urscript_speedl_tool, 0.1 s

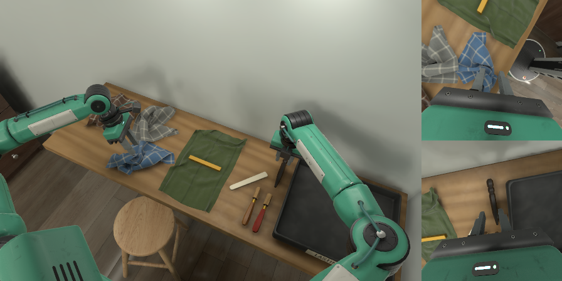R 257 845 545, 3 100 6, 90 -1 -43, 30. L -263 806 572, 32 94 -15, -13 -11 -99, 31. Base. Camera 927, 0 80 60, 100 0 0

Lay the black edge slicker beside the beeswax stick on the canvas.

speedl(in_tool([-0.004, 0.005, 0.039, 0.00, 0.00, 0.00]), a=5) # right
rq_move(185) # right
speedl(in_tool([0.000, 0.000, 0.000, 0.00, 0.00, 0.00]), a=5) # left
rq_move(183) # left
set_base([0.000, 0.000, 0.00])
